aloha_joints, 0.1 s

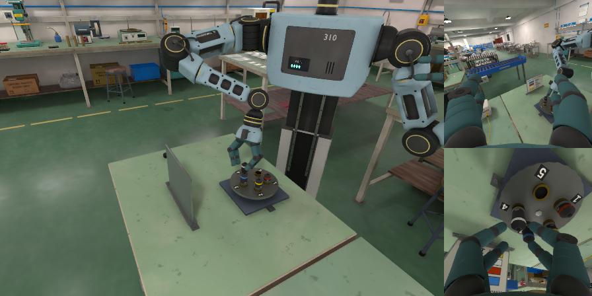R joints 83 42 -127 140 -147 77 -154, 304 -133 106, 35 -2 -94, 6 100 0, 34, tips 18 -25 131, 19 25 131, -19 25 131, -19 -25 131. L joints -1 22 61 135 -57 99 -127, 309 290 476, 49 -87 -7, -87 -47 -16, 112, tips 19 66 131, 19 -66 131, -19 -66 131, -19 66 131. Torso joints 793. Base. Camera 975 134 596, -76 -40 -51, -47 88 2
[-0.017, 0.390, 1.061, 2.348, -1.000, 1.723, -2.224, 1.00, 0.019, 0.066, 0.131, 0.019, -0.066, 0.131, -0.019, -0.066, 0.131, -0.019, 0.066, 0.131, 1.440, 0.736, -2.212, 2.444, -2.573, 1.350, -2.686, 0.30, 0.018, -0.025, 0.131, 0.019, 0.025, 0.131, -0.019, 0.025, 0.131, -0.019, -0.025, 0.131, 0.793, 0.000, 0.000, 0.000]

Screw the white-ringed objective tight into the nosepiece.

[-0.017, 0.390, 1.061, 2.348, -1.000, 1.723, -2.224, 1.00, 0.019, 0.066, 0.131, 0.019, -0.066, 0.131, -0.019, -0.066, 0.131, -0.019, 0.066, 0.131, 1.432, 0.731, -2.214, 2.440, -2.580, 1.352, -2.678, 0.19, 0.018, -0.014, 0.131, 0.019, 0.014, 0.131, -0.019, 0.014, 0.131, -0.019, -0.014, 0.131, 0.793, 0.000, 0.000, 0.000]
